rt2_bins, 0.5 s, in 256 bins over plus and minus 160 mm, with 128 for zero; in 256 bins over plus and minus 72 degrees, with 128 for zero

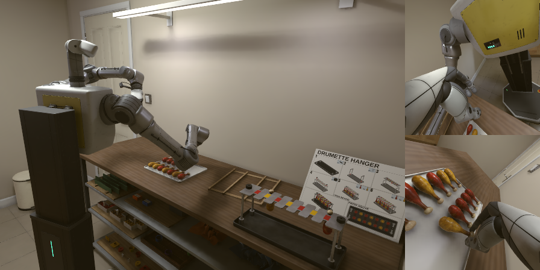R 676 -274 53, 13 -5 -99, 32 95 0, 5, tips 16 36 135, 17 67 135, 7 48 70, -11 45 61. L 372 -68 389, 0 0 -100, 79 61 0, 35, tips 14 -25 134, 25 -77 136, 7 -76 135, -11 -44 71. Base. Camera -832 -964 691, 89 36 -27, 38 -92 2

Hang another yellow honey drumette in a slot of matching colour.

0 122 127 169 114 89 129 255 128 128 128 128 128 128 128 128 127 128 128 128 128 128 128 128 128 128 169 128 128 128 128 128 128 128 128 128 128 128 128 128 128 128
